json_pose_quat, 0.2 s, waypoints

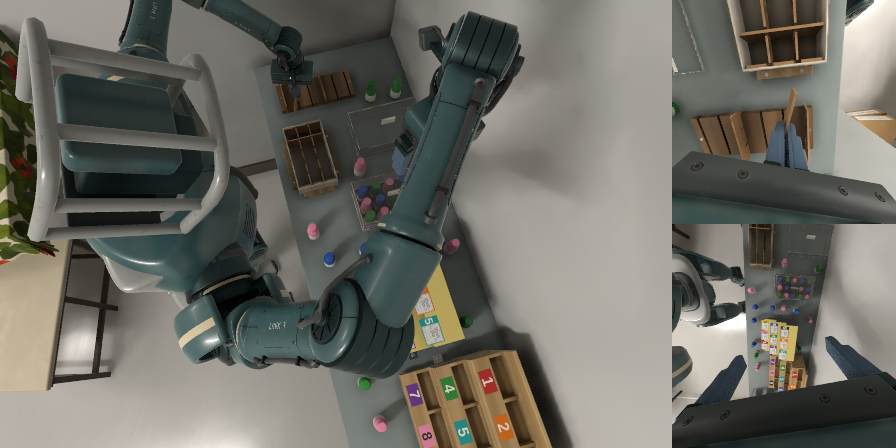R 426 -136 1399, -1 0 -100, 100 10 -1, 110. L 390 356 887, 1 0 -100, -86 52 -1, 2. Base. Camera 171 -325 1973, 12 25 -96, 89 -46 0
{"right": {"position": [0.426, -0.136, 1.399], "rotation": [0.003, -0.671, -0.741, 0.002], "gripper": 0.110}, "left": {"position": [0.390, 0.356, 0.887], "rotation": [0.003, -0.492, 0.870, -0.004], "gripper": 0.002}, "base": [0.000, 0.000, 0.000]}

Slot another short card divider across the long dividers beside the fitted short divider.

{"left": {"position": [0.380, 0.316, 0.894], "rotation": [0.003, -0.346, 0.938, 0.002], "gripper": 0.000}}
